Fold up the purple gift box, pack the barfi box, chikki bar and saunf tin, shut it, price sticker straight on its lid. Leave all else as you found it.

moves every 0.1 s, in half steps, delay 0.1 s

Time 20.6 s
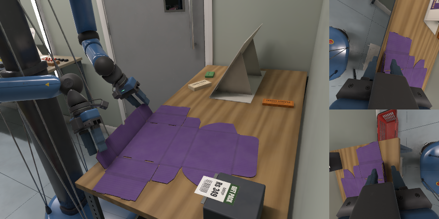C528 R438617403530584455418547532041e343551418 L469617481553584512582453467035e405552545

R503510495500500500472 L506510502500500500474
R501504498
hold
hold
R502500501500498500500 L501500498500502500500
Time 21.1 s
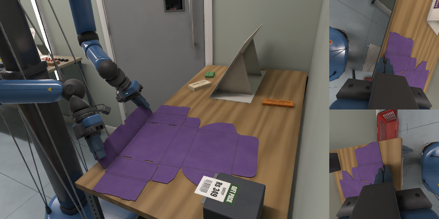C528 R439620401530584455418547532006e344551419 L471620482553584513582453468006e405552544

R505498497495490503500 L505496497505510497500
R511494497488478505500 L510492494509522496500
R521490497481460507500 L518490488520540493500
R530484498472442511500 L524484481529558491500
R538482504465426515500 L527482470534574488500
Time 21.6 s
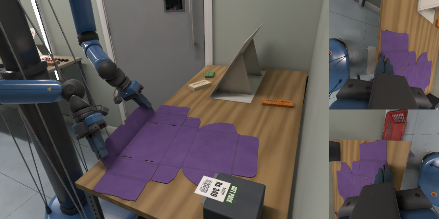C528 R442618400537581453411545507006e344551419 L474618480559580509570456444006e405552544

R544482512460414516500 L525480461539586486500
R546484523458408518500 L517482453543592485500
R542488530458408518500 L511486449543592485500
R534492536460414516500 L503492451541586486500
R527496538465420515500 L495496455537580487500
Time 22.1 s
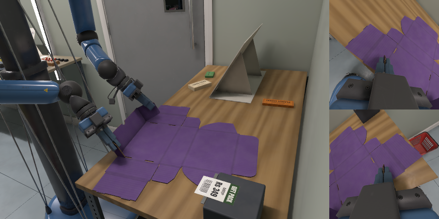C528 R453614405559572464435517426006e342550420 L479614469568572486497484401006e404552546

R521500539467422516500 L489500458534578488500
R512504539467426514500 L483502462534574488500
R508506539467428514500 L480504468534572488500
R502510540467426514500 L475508470534574490500
R498512539469424515500 L472510474534574490500
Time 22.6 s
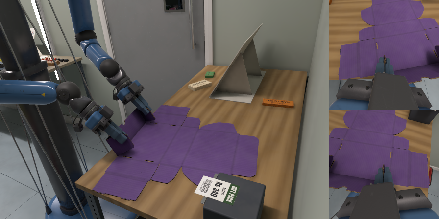C528 R457614416567573487501482402006e341550422 L474614458557573464432518429006e402551546

R490514537469426515500 L468512479532574488500
R487514534470430513500 L467512483532570490500
R487512526477444510500 L473512491525556492500
R490510516485462509500 L483508495516538494500
R499502502502500501500 L500500500498500499500
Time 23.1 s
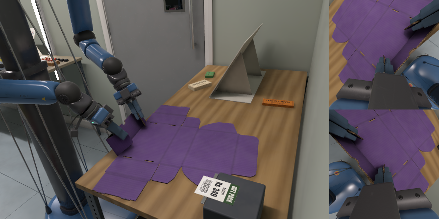C528 R455617424560580506558462428006e342550424 L467617454540580455408538487006e400551545

R510494486519540491500 L517492505480462505500
R514490473528564487500 L530488512471438509500
R514490464532572488500 L535488518468428512500
R508492461534576488526 L533490523467424514526
R503494459535578486500 L530494529465424514500
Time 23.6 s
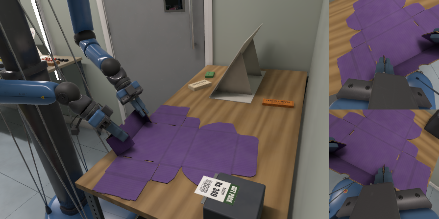C528 R457614418566574492516476404006e341550423 L473614457554574460423524440006e401551546

R498496460533574486500 L523496529468430512500
R494500469525556490500 L516496525475446508500
R493496481516538494500 L507494519484462506500
R487486494509520496500 L494488513493480504500
R478476505 L481476509
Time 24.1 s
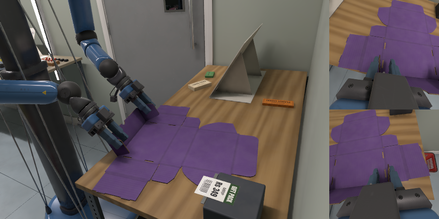C528 R456613410564572475464500407032e341550421 L477613463564572474463500407032e402551546

R470466511 L470466513
R468462510499500504518 L469462515501500502518
R489472495502504517500 L493472512509496513500
R519490476505508528500 L525488507519492524500
R556514455508508533500 L568512495519490530500
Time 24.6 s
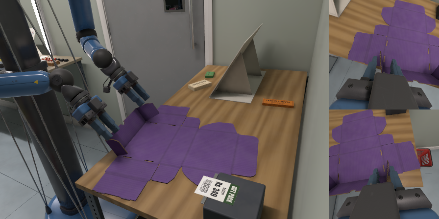C528 R451605411558577474461498408032e337548419 L472605467560577480466502406048e402550551

R584534440512506534500 L599532487516492531500
R592540434515504535500 L609538488514494535500
R588536432519502536500 L608536490509498537500
R583526435522498535500 L606528491506502539500
R576518442523496531500 L599520493504504540500
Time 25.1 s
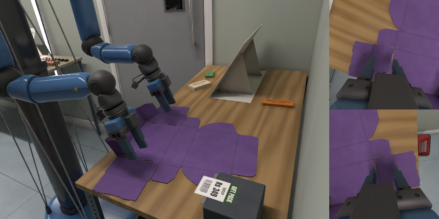C528 R473614393528595485459498409050e374556422 L500613464532595493469504405050e416556521

R562520452522494527500 L585520494500504537500
R547524463520494524500 L564526494499506533500
R528532479517496521500 L538534498499508527500
R510534492512496516500 L516534500499506520500
R501520498506498508500 L502520501
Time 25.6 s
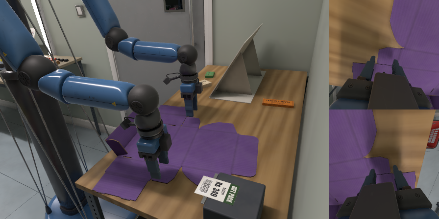C528 R487622383505600506463507407050e409547409 L518621462500600493464493407050e447549504

L498504501499500502500
hold
hold
hold
R500504500 L500504500
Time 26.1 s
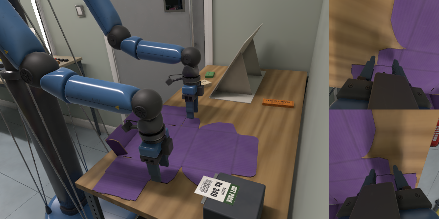C528 R486623383503600507463508407050e413545407 L518623462497600493464492407050e451547503

R502516501500498500500 L500516500
R501528502 L498528501
R499524502 L499524502
R499516502 L498516499
R503508511 L495508488
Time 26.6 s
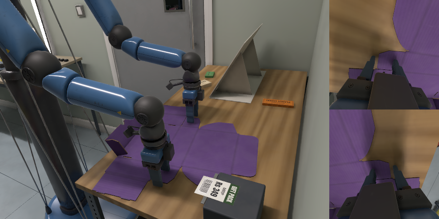C528 R487628383503600507464508407050e414544406 L518628463497600493464492407050e452546503

R507502520 L493504480
R506502516 L494502484
R505500505 L496500491
R503494505502500499500 L498494491
R503486505505500497500 L498486491496500501500
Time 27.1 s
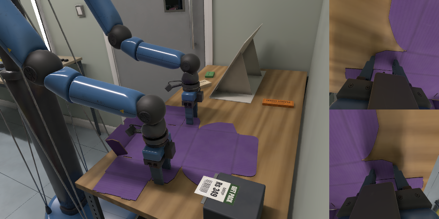C528 R488628385502600506464507407052e415544407 L517628461497600494464493407051e452546502

R502478507507500498500 L496476491491500502500
R501470511511500497500 L494470490488500505500
R504464516516500494500 L493464486484500506500
R507462519521500491500 L491460481479500509500
R510458525525500490500 L488458474475500510500
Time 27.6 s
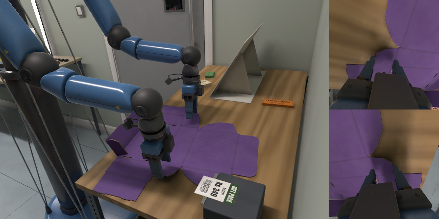C528 R488621387506599515464516408052e413545407 L516620459494599485464484408052e450547503

R512458532527498491500 L488460468473500509500
R516464541523500492500 L484464459479502509500
R518472550516500494500 L480470451486502507500
R522482558 L478482442490500506500
R521496560509500498500 L477494440491500504500
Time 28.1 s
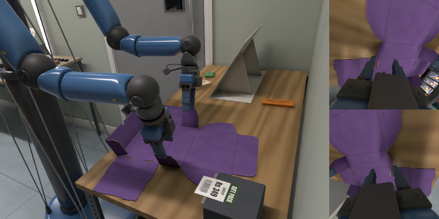C528 R492609396512594531466533412051e411546407 L513609450488594469466467412050e449548504

R521510560509500496500 L476510442491500504500
R520522555511500497500 L477522446490500506500
R517534546514500495500 L481536454488500507500
R517538538519500493500 L486538459484500506500
R513534528519500493500 L491532471482500506500
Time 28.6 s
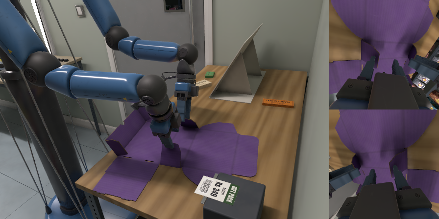C528 R497613410515591540467542416050e413546410 L507613435484591461468458415050e449547501

R506534518516500494500 L491534481482500506500
R501530511512500495500 L494532492486500505500
R499524502 L498524499493500502500
R498504493502500499500 L502504507
R494480484 L506480516
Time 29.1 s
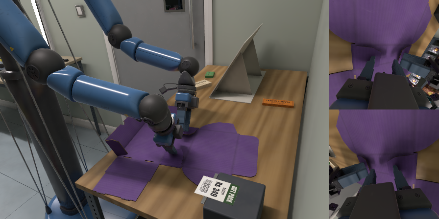C528 R499621414519585549469553421050e416543408 L506621432481585451469447421050e452546500

R488456474 L509456527
R485440465 L512440534
R485434463 L512434539
R484436467498494499505 L513438537502500501485
R474454487486466490500 L513462528515502500500
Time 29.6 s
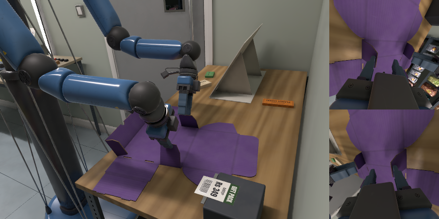C528 R495607405519585549470553421050e411546407 L509607441481585451469447421050e449548504

R465478514474436481500 L514488518527504499500
R459510547469422477500 L515502512533504499500
R454536573469418477500 L517508513534504497500
R450542578469414477500 L517508515534504497500
R451536574471414478500 L513506514534502497500
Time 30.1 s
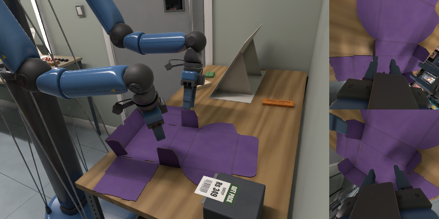C528 R484608416508593535535530411055e404550414 L513605446482595476466471411035e454545500

R452534572472414480500 L512510509533502494500
R457536567474416483500 L511514507531502494500
R469544546478430488500 L509514505524502494500
R484546523484450491500 L508512502516500496500
R495528509491472495500 L504506501509500498500
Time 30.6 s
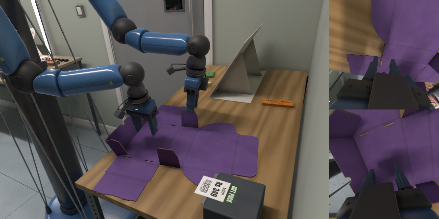C528 R474619432505599515590502457055e392554422 L516608448486599503464498407035e459539492

R499508502 L502500501502500499500
R500500500
hold
hold
hold
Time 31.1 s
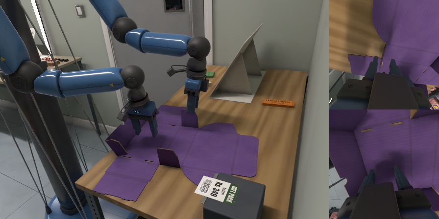C528 R473621432505599513593500464055e391554423 L517609448487599505464500407035e460538490

hold
hold
L500498500
R498498499
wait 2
R500522500 L496528501500500500497
R500540500 L491554502
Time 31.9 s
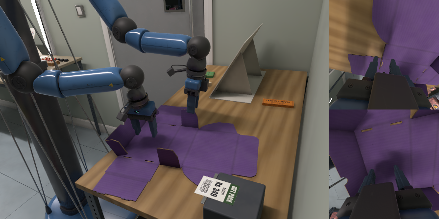C528 R473622432505599513593500464055e391554423 L517609448487599505464500407035e460538491

R500540500 L491552502
R502528501501500498500 L496538501
R502514501 L498520501500500500494
L500506500500500500494
L502500499500500500494
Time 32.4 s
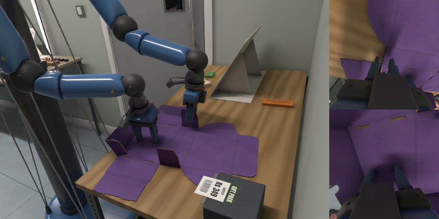C528 R473628432505599513593500464055e393554423 L515620449487599505464500407026e461537489

hold
L504502499500500500494
hold
R499514502 L502500499500500500494
hold
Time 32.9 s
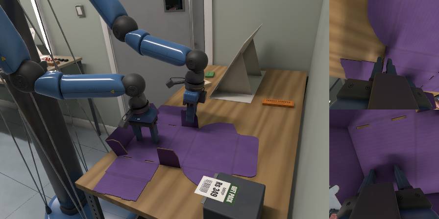C528 R473628432505599512593500464055e393554423 L515620448487599505464500407011e461537489

L502500501500500500497
hold
L502500501500500500497
hold
hold
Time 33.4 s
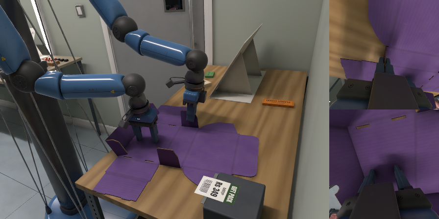C528 R473628432505599512593500464055e393554423 L515620449487599505464500407007e461538490

hold
L500498500496500493500
L496494501493500481500
L489490503489500470500
L482486506486502461500
L470484511485502463500
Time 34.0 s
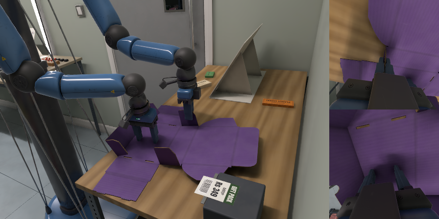C528 R473628432505599512593500464055e393554423 L513618449505600498464500407007e450545496

L459486516489500472500
L450492518493500481500
L443500518496502491500
L442512518499504498504
L443522518
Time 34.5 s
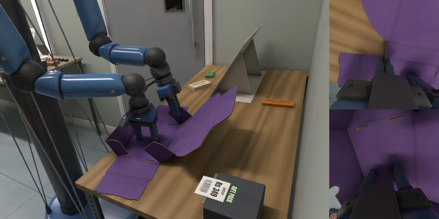C528 R473628433505599512593500464055e392554423 L502616454527596489466499406007e428555511

L446532517
L455538513
L471538509
L483534508
L492528506
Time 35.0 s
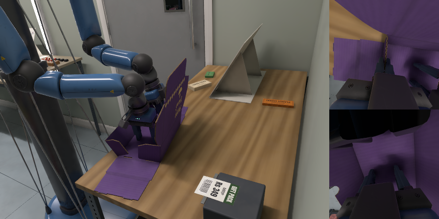C528 R473628433505599513593500464055e393554423 L491622458527596489464500407007e419556519

R501512496 L499522502
R501500496
R499482496
R498458491500500500497 L504508499501500502500
R492444483500500500497
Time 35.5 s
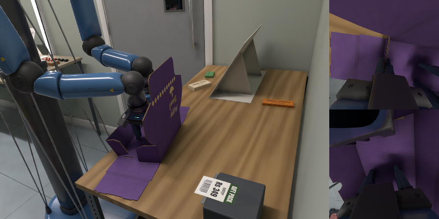C528 R473625432505599513593500464055e392554423 L490624458526596489463500407007e418556520

R475440462498500499497
R460438442496502499500 L500506500499500502504
R452438431493502502500
R453438429490500506500
R455444434488500507500
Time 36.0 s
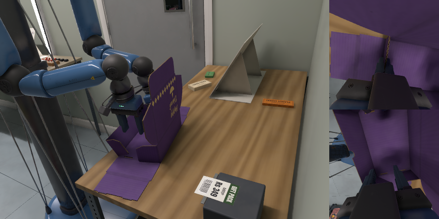C528 R464608419505599509593499463052e383555422 L490624458526596489464500407006e418556519

R461458444488500507500
R475490462490500506500
R487518480493500504500
R494518490495500503500
hold
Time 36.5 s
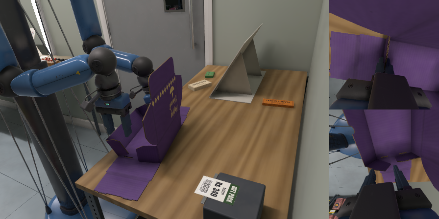C528 R456603408500600501593500463052e378556421 L490624458526596489464500407006e418556519

hold
R502500501
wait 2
R502502501
hold
R502500501
hold
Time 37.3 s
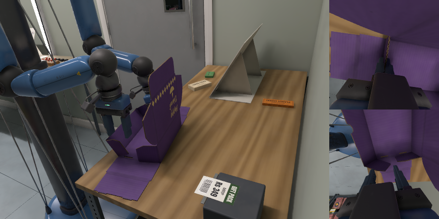C528 R456603408500600500593500463052e378556422 L490624458526596489464500407006e418556519

hold
R505516497500498500500 L500504500502500501490
R507530496 L500502500
R510526494500498500500
R514516495
R520512493
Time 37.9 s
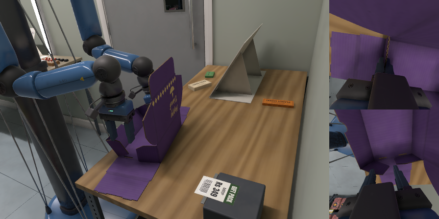C528 R458608407500600500594500465052e379556421 L490624458526596490464500407006e418556519

R527514491
R528516489
R525518490500500500503
R520518493500500500503
R514518495500500500503 L500502500499500502529
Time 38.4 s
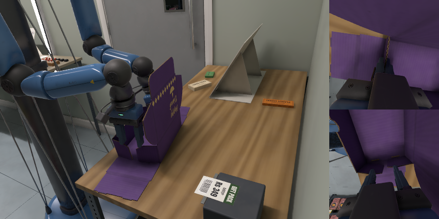C528 R466611404500600500594500465053e387555420 L490624458526596490464500407006e418556519

R504518499
R498516501 L498498499
R498516501 L496484501
L493468502
L489452503
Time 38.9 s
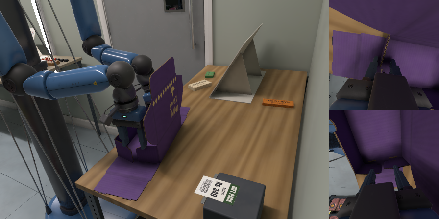C528 R467612404500600500594500465054e389554419 L489622458525596490464500407035e418556519

L488442505500506500540
L495450509508534500540
L503464513516564500540
L506474518520576503531
L502482523520580503500
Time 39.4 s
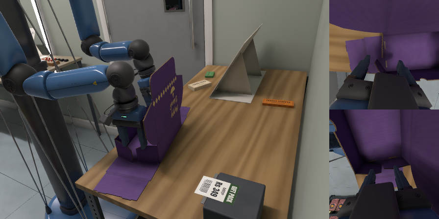C528 R467612404501600500594499465054e389554419 L487609461522597490435507424085e416556522

L498486522517580505500
L498490522517580507500
L509496519518580509500
L517504515518580511500
L520514510515580512500
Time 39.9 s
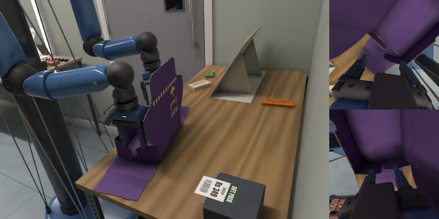C528 R467612404501600500594499465054e389554419 L488606467509599494401509493094e418556519

L517524505513574514500
L509536498508546508500
L499544489
L488534468
L481516445
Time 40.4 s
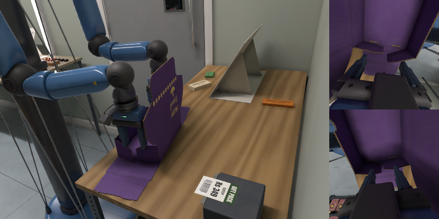C528 R467612404501600500594499465054e389554419 L490615467500600500407500536094e426555514

L476506434
L474504435
L475502446
L478500459
L487500478
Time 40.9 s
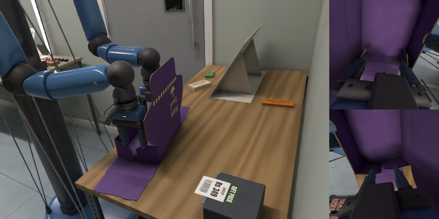C528 R467612404501600500594499465054e389554419 L483616451501600500406500535094e428554509

L498498493
L507488504
L515474514
L518460527
L518454540500494500460
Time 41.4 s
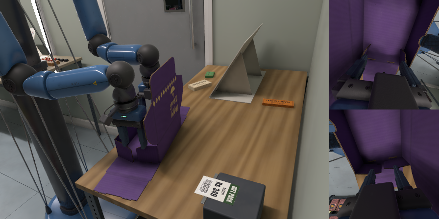C528 R467612404501600500594499465054e389554419 L483612452500600500406500535094e428554509

L518462563499464498460
L518480581495432495460
L519510592493414494500
L526536596495408497500
L544544592496408501460
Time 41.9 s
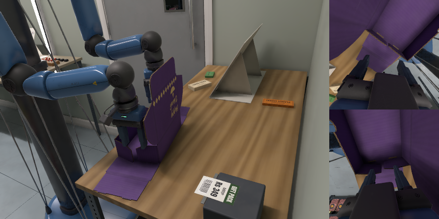C528 R467612404501600500594499465054e389554419 L488607473505600497402504482074e421556518

L557540588495408505460
L559540590496408507460
L549544590499412510462
L531548562501430511500
L515546531502452509500
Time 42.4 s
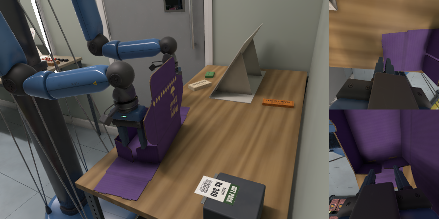C528 R467612404501600500594499465054e389554419 L501619497501600496449497414002e423556519

L508528510501474504500
L504510501
hold
hold
hold
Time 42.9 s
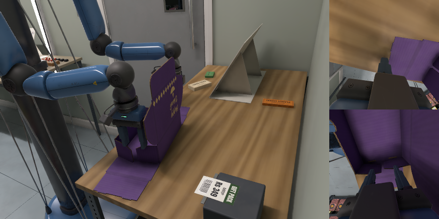C528 R467612404501600500594499465054e389554419 L503624500499600496465496407000e426555519

hold
hold
L502502499
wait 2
L502500499
hold
L501508498
L501520498
L501524498
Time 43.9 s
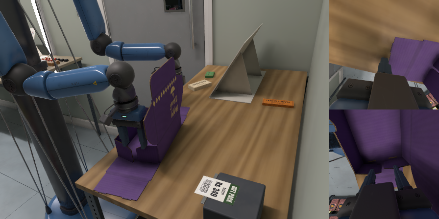C528 R467612404501600500594499465054e389554419 L503626500499600496464496407000e427555519

L502518499
L500510494
L496504484
L494502482
hold
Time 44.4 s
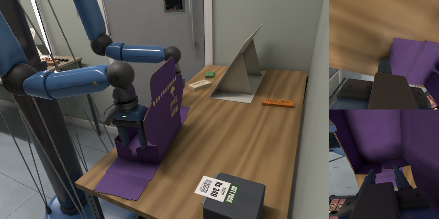C528 R467612404501600500594499465054e389554419 L502629498499600497464496407000e427555519

L498500493498500501500
L498494491491500504500
L498484491480500507500
L499476489466500512500
L497472487457500515500
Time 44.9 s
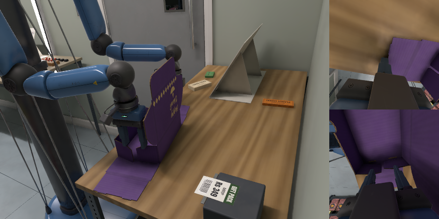C528 R467612404501600499594499465054e389554419 L502626497495599487465486407000e427555519

L496468484449498513500
L495464480447498511500
L493460473452496508500
L488458461461496506500
L482458450472494503500
